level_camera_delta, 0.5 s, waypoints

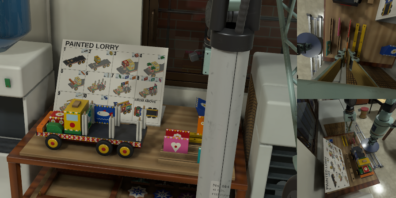R 230 610 1288, 0 100 2, 15 -1 99, 3. Camera 756, 2 40 92, 100 -4 0

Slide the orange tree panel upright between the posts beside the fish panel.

R318412523499500500497
